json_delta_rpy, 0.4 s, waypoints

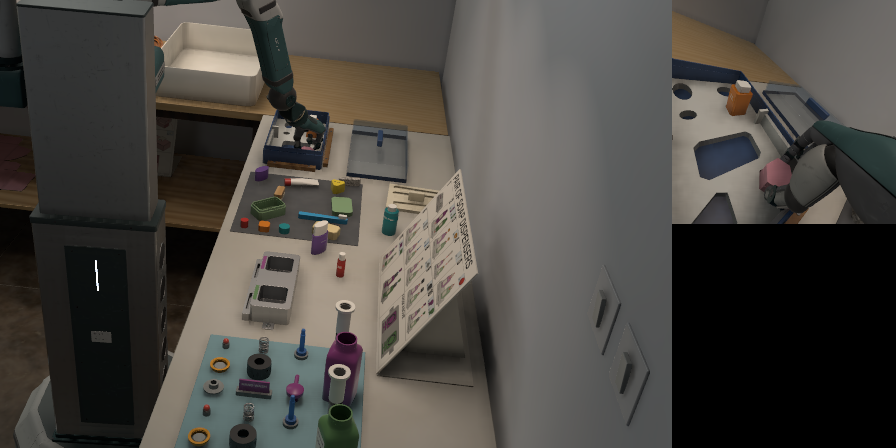R 478 -451 41, 19 8 -98, 42 -91 0, 20, tips 14 23 124, 15 71 125, 6 45 63. Base. Camera -1600 -418 1026, 86 -6 -51, -1 -100 10

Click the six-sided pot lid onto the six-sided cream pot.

{"arm": {"position": {"x": -0.1, "y": 0.0, "z": -0.2}, "rotation": {"roll": 0.0, "pitch": 0.1, "yaw": -0.1}, "grip": 0.25, "thumb": {"thumb_x": 0.0, "thumb_y": -3.7, "thumb_z": 0.2}, "index": {"index_x": 0.2, "index_y": 4.6, "index_z": 0.1}, "middle": {"middle_x": 0.0, "middle_y": 0.1, "middle_z": 0.0}}, "base": {"forward": 0.1, "left": 0.0, "turn_left": 0.0}}
